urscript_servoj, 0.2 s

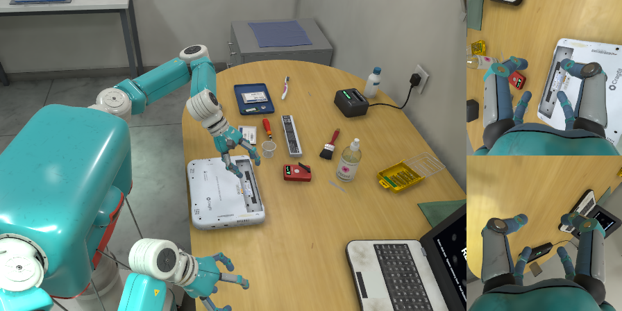R joints 67 59 -31 133 63 -95 76, 477 -185 906, 61 22 -76, 79 -8 61, 70, tips 0 -42 123, 42 0 123, 0 42 123, -42 0 123. L joints 82 74 -53 134 -112 77 -26, 475 197 898, 61 -20 -77, -32 -95 0, 69, tips 0 41 123, 41 0 123, 0 -41 123, -41 0 123. Torso joints 260. Base. Camera 517 -570 1674, -7 72 -69, 99 13 3
servoj([1.1696, 1.0250, -0.5483, 2.3157, 1.1046, -1.6552, 1.3311]) # right
rq_move(113) # right
set_thumb([0.000, -0.042, 0.123]) # right
set_index([0.042, 0.000, 0.123]) # right
set_middle([0.000, 0.042, 0.123]) # right
set_ring([-0.042, 0.000, 0.123]) # right
servoj([1.4253, 1.2853, -0.9298, 2.3454, -1.9472, 1.3502, -0.4551]) # left
rq_move(115) # left
set_thumb([0.000, 0.041, 0.123]) # left
set_index([0.041, 0.000, 0.123]) # left
set_middle([0.000, -0.041, 0.123]) # left
set_ring([-0.041, 0.000, 0.123]) # left
set_torso([0.260])
set_base([0.000, 0.000, 0.0000])

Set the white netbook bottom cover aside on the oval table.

servoj([1.1717, 1.0243, -0.5490, 2.3187, 1.1022, -1.6611, 1.3401]) # right
set_index([0.042, 0.000, 0.124]) # right
set_middle([0.000, 0.042, 0.124]) # right
set_ring([-0.041, 0.000, 0.124]) # right
servoj([1.4232, 1.2872, -0.9280, 2.3441, -1.9436, 1.3432, -0.4652]) # left
rq_move(114) # left
set_index([0.042, 0.000, 0.123]) # left
set_middle([0.000, -0.042, 0.123]) # left
set_ring([-0.042, 0.000, 0.123]) # left
set_base([0.001, -0.002, 0.0345])
